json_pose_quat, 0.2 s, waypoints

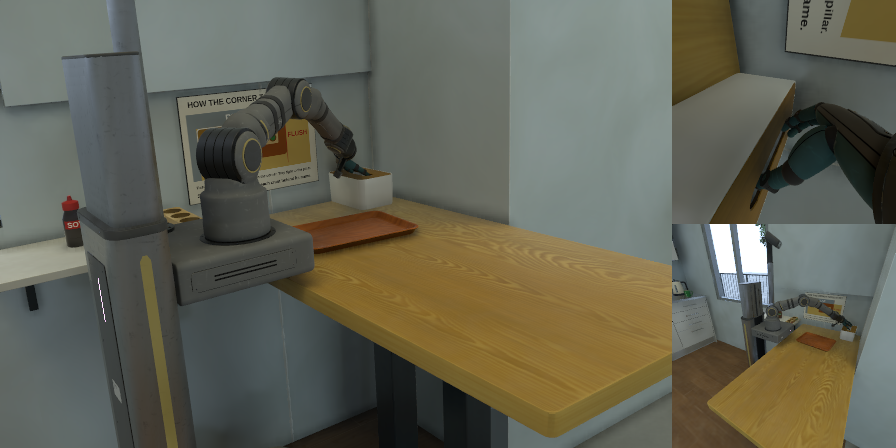R 639 407 41, 76 4 -65, 1 100 6, 65, tips 12 0 104, 18 77 106, 3 78 105. Base. Camera -459 -1183 414, 52 81 -26, 83 -55 -6
{"arm": {"position": [0.639, 0.407, 0.041], "rotation": [0.420, 0.016, 0.907, 0.027], "gripper": 0.065, "thumb": [0.012, 0.000, 0.104], "index": [0.018, 0.077, 0.106], "middle": [0.003, 0.078, 0.105]}, "base": [0.000, 0.000, 0.000]}

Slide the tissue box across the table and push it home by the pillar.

{"arm": {"position": [0.639, 0.414, 0.040], "gripper": 0.066, "thumb": [0.013, 0.000, 0.104], "index": [0.018, 0.079, 0.105]}}
